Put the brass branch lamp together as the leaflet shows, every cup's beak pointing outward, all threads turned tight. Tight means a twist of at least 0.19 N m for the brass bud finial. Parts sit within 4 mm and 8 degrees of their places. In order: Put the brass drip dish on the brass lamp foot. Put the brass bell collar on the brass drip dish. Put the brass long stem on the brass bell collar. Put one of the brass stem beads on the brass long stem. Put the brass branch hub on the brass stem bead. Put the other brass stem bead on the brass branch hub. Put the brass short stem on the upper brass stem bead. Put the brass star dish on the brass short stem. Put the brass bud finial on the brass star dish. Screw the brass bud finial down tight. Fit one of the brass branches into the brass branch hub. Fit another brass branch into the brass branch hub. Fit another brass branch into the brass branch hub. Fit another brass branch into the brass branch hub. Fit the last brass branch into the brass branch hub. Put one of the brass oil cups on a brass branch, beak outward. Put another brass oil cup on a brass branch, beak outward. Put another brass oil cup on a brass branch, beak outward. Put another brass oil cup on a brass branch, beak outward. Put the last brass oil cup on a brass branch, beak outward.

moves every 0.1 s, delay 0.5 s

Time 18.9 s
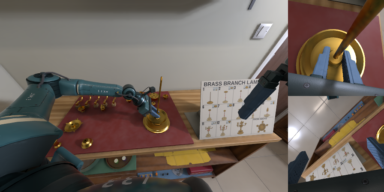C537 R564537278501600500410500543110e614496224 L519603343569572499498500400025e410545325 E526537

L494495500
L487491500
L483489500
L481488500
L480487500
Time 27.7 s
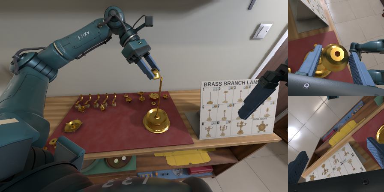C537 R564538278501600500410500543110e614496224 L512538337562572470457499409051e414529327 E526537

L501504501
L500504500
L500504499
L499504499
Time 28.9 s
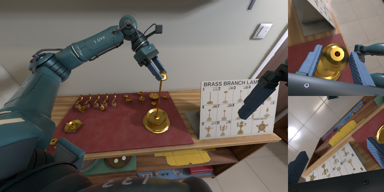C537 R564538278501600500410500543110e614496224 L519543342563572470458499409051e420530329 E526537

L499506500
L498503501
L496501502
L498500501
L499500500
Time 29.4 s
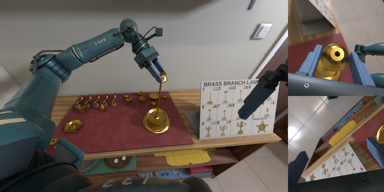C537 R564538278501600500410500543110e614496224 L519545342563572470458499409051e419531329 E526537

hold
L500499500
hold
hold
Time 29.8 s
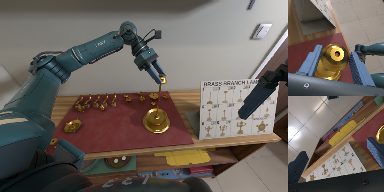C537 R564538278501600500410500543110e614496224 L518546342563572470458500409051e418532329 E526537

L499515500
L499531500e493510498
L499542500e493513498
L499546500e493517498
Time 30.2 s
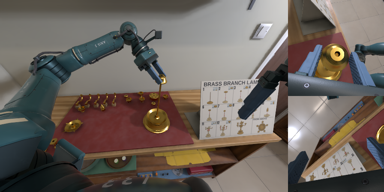C537 R564538278501600500410500543110e614496224 L519547342563572470458499409051e419532329 E526537

L499549500e494518498
L499549500e496517498
L499548500e497518498
L499548500e500518499
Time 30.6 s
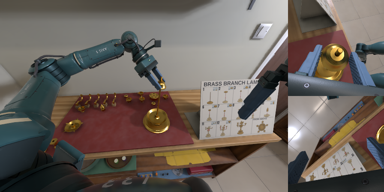C537 R564538278501600500410500543110e614496224 L519556342563572470458500409051e417534329 E526537

L499546501e500515499
L499543501
L499530500
L499516500
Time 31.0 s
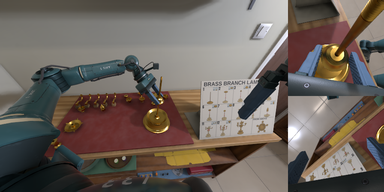C537 R564538278501600500410500543110e614496224 L519581342563572470458499409051e415544328 E526537

L499506501
hold
hold
hold
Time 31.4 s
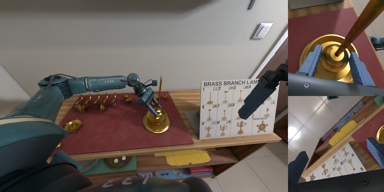C537 R564537278501600500410500543110e614496224 L519597342563572470458499409051e415549327 E526537

L499502500500500500517
hold
hold
hold
hold
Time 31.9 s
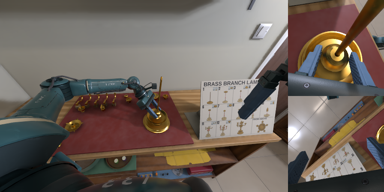C537 R564537278501600501410500543110e614496224 L519600343563572471458500409051e416551328 E526537

hold
L495495503
L489491506
L484489508
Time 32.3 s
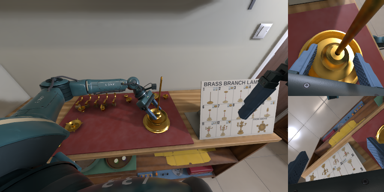C537 R564537278501600500410500543110e614496224 L519600343563572471458500409068e415551327 E526537

L482488508
L479487506
L476487503500500501484
L466489498
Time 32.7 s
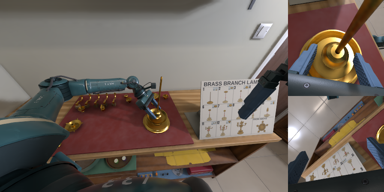C537 R564537278501600500410500543110e614496224 L516598344563572471458500409068e414550327 E526537

L456491492
L450494486
L450496484
L450497482
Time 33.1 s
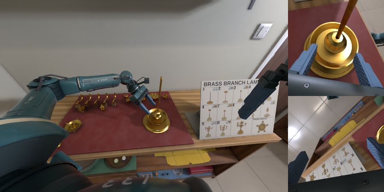C537 R564537278501600500410500543110e614496224 L507593346563572471458500409063e407548323 E526537

L450498481
L451499481
L451500481
L451500481
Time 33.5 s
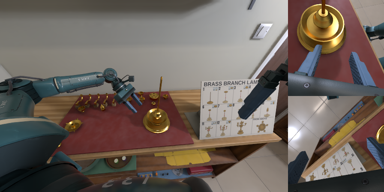C537 R564537278501600500410500543110e614496224 L489590342563572471458500409052e396546314 E526537

L451500480500500501500
L451501480e486492458
L451501480
L451501481
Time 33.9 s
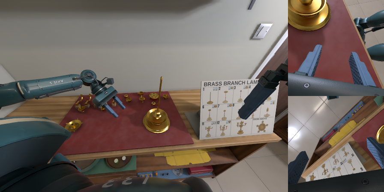C537 R564537278501600500410500543110e614496224 L466589334563573472458500409052e382541297 E526537

L451501481
L451501481499501500500
L451502481
L451503481499500499500e500498475
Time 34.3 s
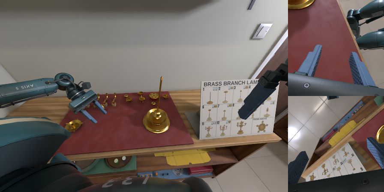C537 R564538278501600500410500543110e614496224 L444589326562573472458501409052e374537278 E526537

L450504482e500501479
L450507483
L451509483
L451512483
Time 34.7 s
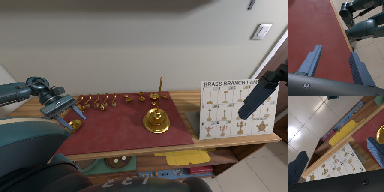C537 R564538278501600500410500543110e614496224 L422589317562573471458500409052e372533262 E526537

L453513484
L462513488
L473510492
L486506496
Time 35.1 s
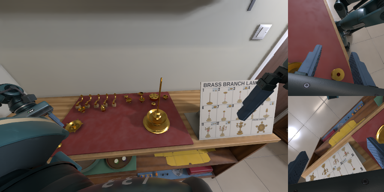C537 R564539278501600500410500543110e614496224 L397593308563572471458500409052e372533251 E526537

hold
L500500501500500500500
L500500501
hold
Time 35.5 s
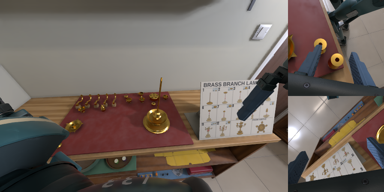C537 R564539278501600500410500543110e614496224 L382597303563572471458500409052e372533251 E526537

hold
hold
hold
L501500501
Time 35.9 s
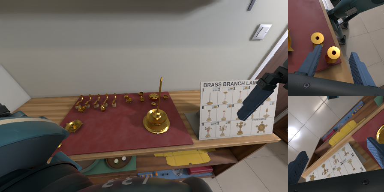C537 R564539278501600500410500543110e614496224 L380598302563572471458500409052e372534251 E526537

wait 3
L501510500
L502519500
L503522500
L504521499
L504520498500500500500
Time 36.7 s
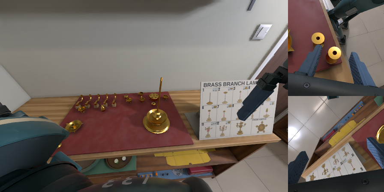C537 R564539278501600500410500543110e614496224 L380598302563572471458500409052e372534252 E526537

L504519498
L503515499
L502511499
L501506500
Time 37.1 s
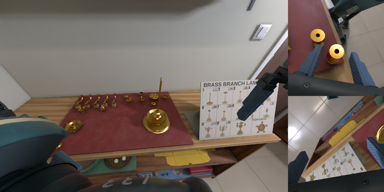C537 R564539278501600500410500543110e614496224 L381605302563572471458500409052e372535253 E526537

hold
L500500500
hold
hold
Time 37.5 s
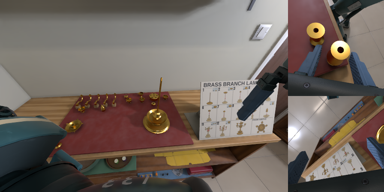C537 R564539278501600500410500543110e614496224 L382613301563572471458500409052e372537255 E526537

hold
L500500500500500500460
L500500500500500500460
L500500500500500500460
L500500500500500500461
L500500500
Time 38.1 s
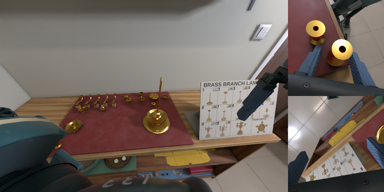C537 R564539278501600500410500543110e614496224 L383615301563572471458500409052e372537256 E526537

hold
hold
hold
L500491500e500501496
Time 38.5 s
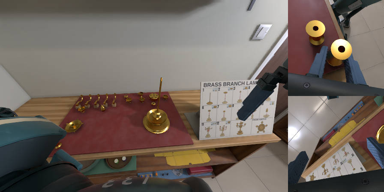C537 R564539278501600500410500543110e614496224 L382615301563572471458500409031e372537256 E526537

L501481500e500498493
L505471501e501493489
L512465503e502489488
L523463505e502489489
L533463507e502491490
L539466509e501495495
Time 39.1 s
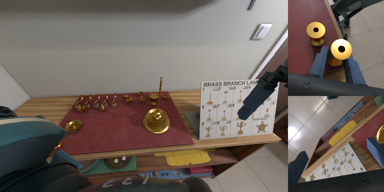C537 R564538278501600500410500543110e614496224 L383610301563572471458500409031e372536254 E526537

L542470509
L544472510
L545473510
L546475510
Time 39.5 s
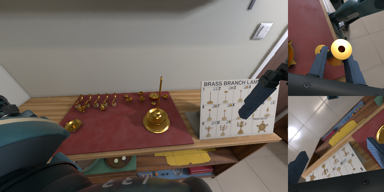C537 R564537278501600500410500543110e614496224 L392594304562573471458500409031e373531248 E526537

L546476510
L547476510
L547477510
L547478510
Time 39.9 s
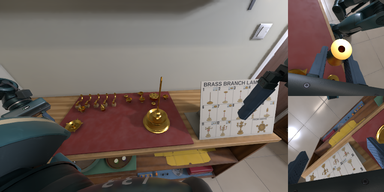C537 R564538278501600500410500543110e614496224 L412582308562572471458500409031e373530249 E526537

L547478511e500509532
L547478511
L547478511500500500500
L547478511
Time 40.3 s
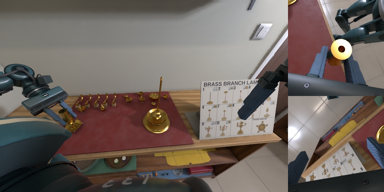C537 R564538278501600500410500543110e614496224 L430573311563572471458500409031e372530254 E526537

L548478511
L548478511
L547478510
L547478510
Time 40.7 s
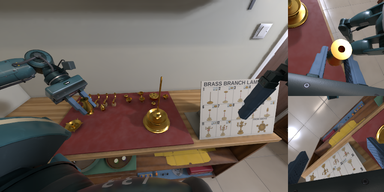C537 R564537278501600500410500543110e614496224 L451563316563572471458500409031e373532268 E526537

L547478511e537508553
L547478511501500500500e540502548
L547478510e543498543
Re500501500 L547479510e545494536
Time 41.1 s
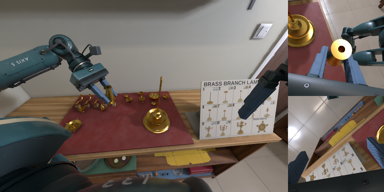C537 R564537278501600500410500543110e614496224 L474552321563572470458499409031e382539296 E526537

L545479510
L537483508
L526488506
L513493504
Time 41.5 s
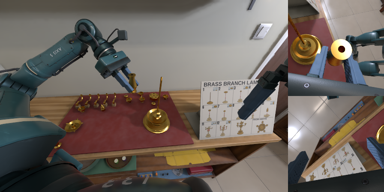C537 R564538278501600500410500543110e614496224 L495543325562572470458500409031e400541318 E526537

hold
hold
hold
hold
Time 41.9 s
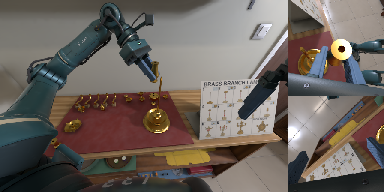C537 R564538278501600500410500543110e614496224 L511536328562572470457499410031e414538327 E526537

hold
hold
hold
hold
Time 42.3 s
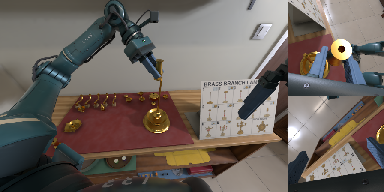C537 R564538278501600500410500543110e614496224 L513535329563572470458500409031e417537329 E526537

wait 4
L504500509
L509501519
L512503525
L511504525
L509504520
L506505513
L503505507
L501504502
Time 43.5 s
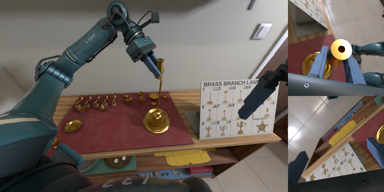C537 R564538278501600500410500543110e614496224 L515535334563572470458500409031e422537331 E526537

L500504500
L500504500
L500504500
L500503499
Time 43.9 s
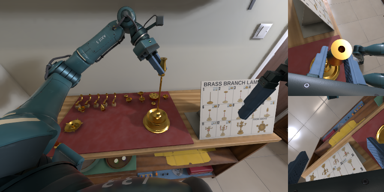C537 R564538278501600500410500543110e614496224 L519537341563572470458499409031e425538332 E526537

L500502499
hold
hold
L499499500
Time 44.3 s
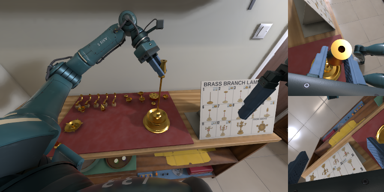C537 R564538278501600500410500543110e614496224 L519540342563572470458500409031e425539332 E526537

hold
hold
L501504499
L502508499
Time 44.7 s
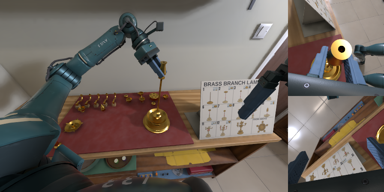C537 R564538278501600500410500543110e614496224 L519541342563572470458500409031e425539332 E526537

L501508499
L500506499
L498503500
L496504501500500500500
L497504501
L500502499
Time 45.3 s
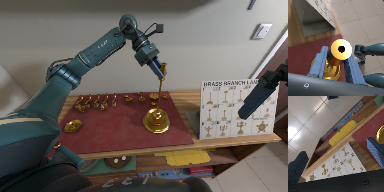C537 R564538278501600500410500543110e614496224 L519543342563572471458500409031e424540332 E526537

hold
hold
L500499500
hold
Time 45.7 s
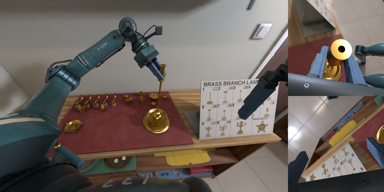C537 R564538278501600501410500543110e614496224 L519544342564572471458500409031e423541331 E526537

L500502500
L500516499
L499533499
L499545499
L499550499e489518494
